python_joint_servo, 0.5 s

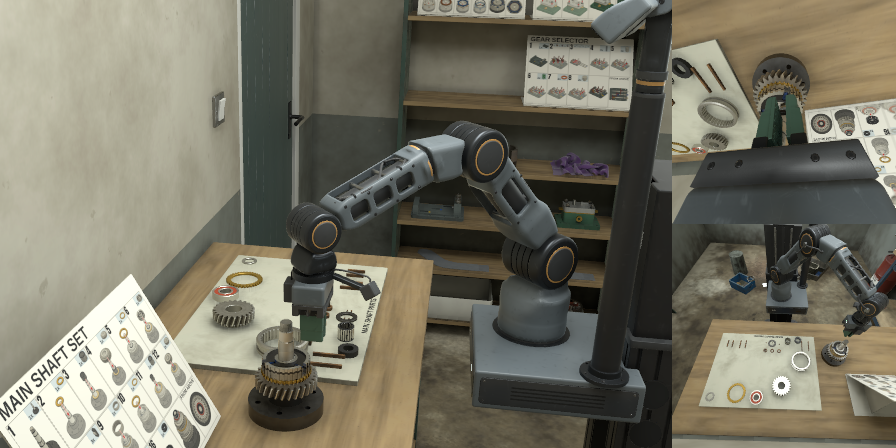R joints -40 34 78 0 69 41, 466 338 174, -1 -1 -100, 2 100 -1, 9. Torso joints 528. Base. Camera 269 1510 793, 13 -93 -34, -99 -15 2
arm.servo_j([-0.694, 0.588, 1.361, -0.004, 1.205, 0.720])
arm.gripper.move(0.009)
torso.move(0.528)
base.move(0.000, 0.000, 0.000)

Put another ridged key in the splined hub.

arm.servo_j([-0.696, 0.621, 1.347, 0.000, 1.181, 0.727])
arm.gripper.move(0.000)
